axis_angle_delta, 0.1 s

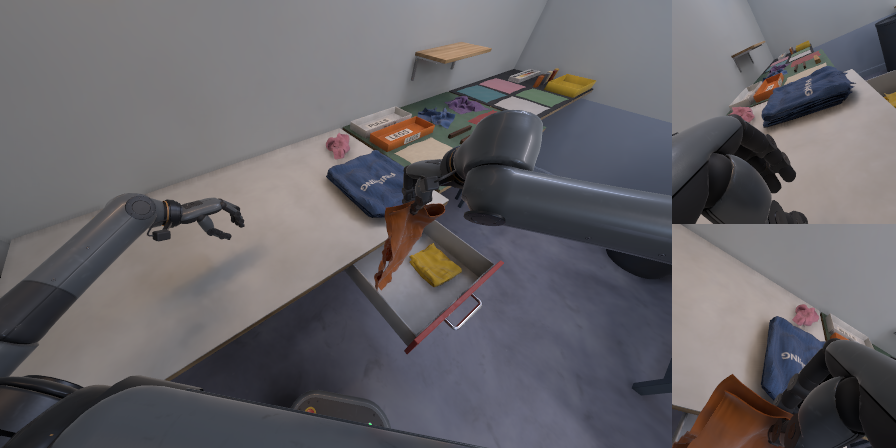R 508 -97 1089, 0 0 -100, 91 42 0, 0, tips 15 37 124, 24 49 125, 6 50 125, -13 47 121. L 494 360 946, 11 -34 -93, -86 44 -26, 29, tips 17 -24 124, 26 -69 125, 6 -69 124, -15 -69 121. Base. Head 9 49. Camera 128 12 1437, 65 10 -75, 15 -99 0

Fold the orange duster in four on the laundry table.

right position: -0.1 -2.5 -0.7; rotation: -0.31 0.53 -0.79 4.4; gripper: 0.0; thumb: 0.7 3.9 -2.0; index: -0.2 -2.3 -1.3; middle: 0.0 -1.4 -0.8; ring: 0.0 0.0 0.0
left position: 0.0 0.0 0.0; gripper: 2.9; thumb: 0.0 0.0 0.0; index: 0.0 0.0 0.0; middle: 0.0 0.0 0.1; ring: 0.0 0.0 0.0
base: 0.0 0.0 0.0
